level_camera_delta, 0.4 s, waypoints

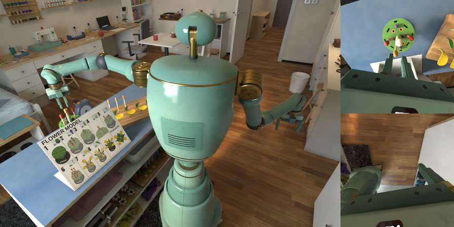R 686 833 974, 1 100 0, 95 -1 -30, 110. L -668 609 1012, -1 100 0, 85 0 53, 23. Base. Camera 876, -3 57 82, 100 5 0

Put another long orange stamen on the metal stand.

R500500500 L559494569500494499500 B500500500
